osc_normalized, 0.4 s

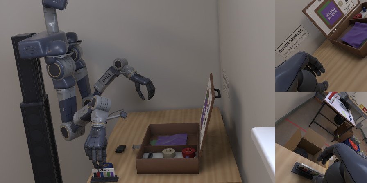R 235 -511 78, 0 0 -100, -28 -96 0, 38, tips 15 20 124, 23 74 125, 7 73 125, -10 40 66, -21 39 60. L 462 59 163, 15 -9 -99, -85 50 -17, 20, tips 15 -29 124, 21 -65 125, 4 -64 125, -12 -65 121, -27 -67 109. Base. Camera 374 -1828 696, 2 97 -25, 99 -5 -10

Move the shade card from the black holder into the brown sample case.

[-0.003, 0.007, -0.185, 0.000, 0.000, 0.000, 0.53, 0.001, 0.023, 0.000, 0.000, -0.030, 0.000, 0.000, -0.030, 0.000, 0.000, 0.000, 0.000, 0.000, 0.000, 0.000, 0.000, 0.000, 0.000, 0.000, 0.000, 0.000, 0.57, 0.000, 0.000, 0.000, 0.000, 0.000, 0.000, 0.000, 0.000, 0.000, 0.000, 0.000, 0.000, 0.000, 0.000, 0.000, 0.000, 0.000, 0.000]
